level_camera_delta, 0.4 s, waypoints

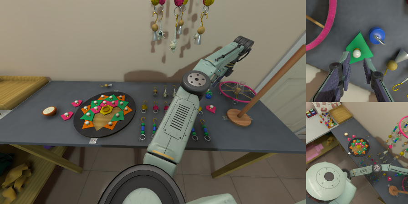R 387 392 563, -11 98 15, -84 -1 -54, 25. Base. Head -13 45. Camera 462, 0 70 71, 100 0 0

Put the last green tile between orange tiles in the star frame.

R496538507501500500500 B500500500
